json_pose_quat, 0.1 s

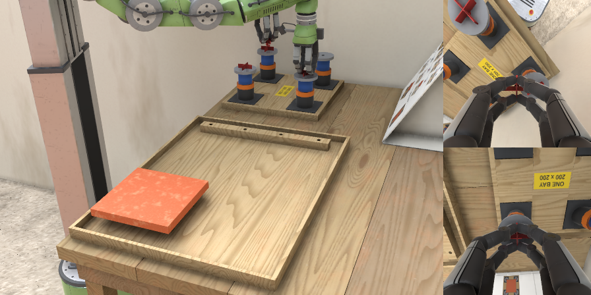R 662 -21 943, 1 1 -100, 38 93 2, 0, tips 19 -5 144, 18 6 145, -18 5 145, -18 -5 145. L 543 197 986, 1 0 -100, -44 90 -1, 0, tips 18 6 147, 18 -8 146, -18 -7 146, -18 6 146. Base. Camera 535 -1648 1515, -8 89 -46, 100 7 -5
{"right": {"position": [0.662, -0.021, 0.943], "rotation": [0.006, 0.193, 0.981, 0.007], "gripper": 0.000, "thumb": [0.019, -0.005, 0.144], "index": [0.018, 0.006, 0.145], "middle": [-0.018, 0.005, 0.145], "ring": [-0.018, -0.005, 0.145]}, "left": {"position": [0.543, 0.197, 0.986], "rotation": [0.005, -0.228, 0.974, -0.003], "gripper": 0.000, "thumb": [0.018, 0.006, 0.147], "index": [0.018, -0.008, 0.146], "middle": [-0.018, -0.007, 0.146], "ring": [-0.018, 0.006, 0.146]}, "base": [0.000, 0.000, 0.000]}

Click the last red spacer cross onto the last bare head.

{"right": {"position": [0.660, -0.022, 0.920], "rotation": [0.000, 0.193, 0.981, 0.003], "thumb": [0.018, 0.031, 0.114], "index": [0.018, -0.044, 0.094], "middle": [-0.018, -0.046, 0.092], "ring": [-0.018, 0.046, 0.093]}, "left": {"position": [0.545, 0.197, 0.984], "rotation": [0.003, -0.228, 0.974, -0.003], "thumb": [0.018, -0.004, 0.143], "index": [0.018, 0.007, 0.140], "middle": [-0.018, 0.004, 0.140], "ring": [-0.018, -0.006, 0.141]}}
